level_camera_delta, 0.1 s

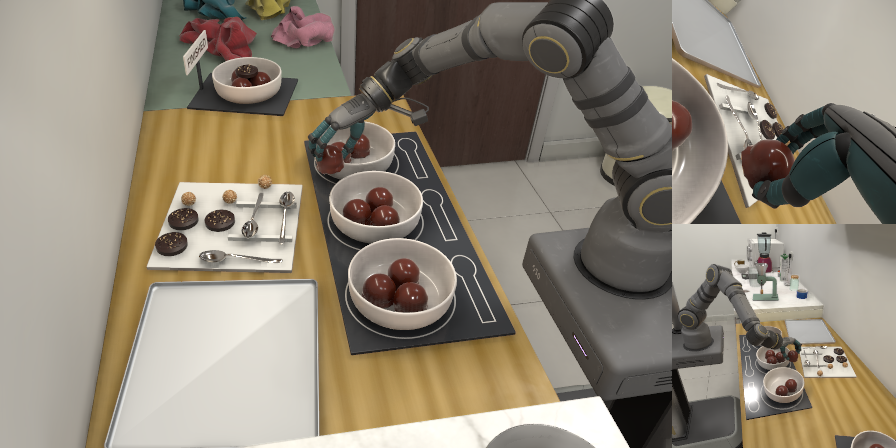R -9 593 905, -36 93 -3, -79 -32 -51, 41, tips 13 11 104, 18 65 105, 3 64 105. Base. Camera 697, 0 64 77, 100 0 0

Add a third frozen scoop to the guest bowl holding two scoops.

R540503556500500497485t501506500i500496499m500498499 B500500500
